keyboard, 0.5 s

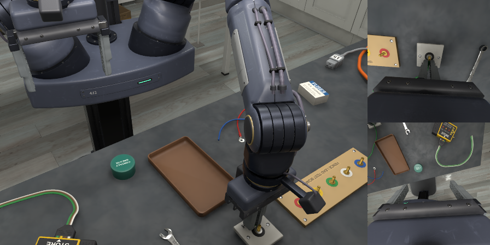R -181 309 477, 0 100 0, -92 0 -40, 110. L 130 546 367, 0 100 0, -83 0 -56, 6. Camera 567, 1 65 76, 100 -1 0

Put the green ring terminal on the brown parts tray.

L> r7 x6
